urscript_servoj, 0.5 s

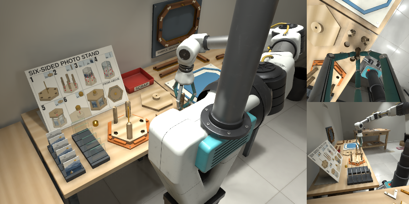R joints 75 74 -94 97 -97 72 28, 446 -402 99, 0 0 -100, -100 7 0, 13, tips 0 -13 199, 11 7 199, -11 7 199. Torso joints 457. Camera -220 324 937, 59 -49 -64, -62 -78 3
servoj([1.3089, 1.2979, -1.6473, 1.6931, -1.6921, 1.2489, 0.4841])
rq_move(236)
set_thumb([0.000, -0.013, 0.199])
set_index([0.011, 0.007, 0.199])
set_middle([-0.011, 0.007, 0.199])
set_torso([0.457])

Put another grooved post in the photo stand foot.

servoj([1.3898, 1.3489, -1.5769, 1.7361, -1.6097, 1.3727, 0.2069])
rq_move(255)
set_thumb([0.000, -0.003, 0.196])
set_index([0.004, 0.002, 0.196])
set_middle([-0.005, 0.001, 0.195])
